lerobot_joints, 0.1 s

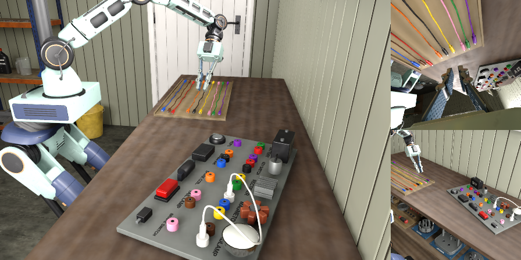R joints -27 51 4 66 -29 93 -39, 533 139 119, -16 -60 -78, 97 -25 -1, 15. Torso joints 266. Base. Camera 614 -1035 446, -8 91 -40, 100 9 0
{"j1.pos": -27.3, "j2.pos": 50.8, "j3.pos": 3.6, "j4.pos": 65.6, "j5.pos": -28.8, "j6.pos": 93.3, "j7.pos": -39.2, "grip.pos": 11, "t1.pos": 266.2, "forward.pos": 0.0, "left.pos": 0.0, "turn_left.pos": 0.0}

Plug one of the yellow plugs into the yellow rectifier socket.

{"j1.pos": -32.2, "j2.pos": 56.4, "j3.pos": 3.1, "j4.pos": 63.8, "j5.pos": -33.0, "j6.pos": 92.9, "j7.pos": -38.9, "grip.pos": 11, "t1.pos": 266.3, "forward.pos": 0.0, "left.pos": -0.1, "turn_left.pos": 0.0}
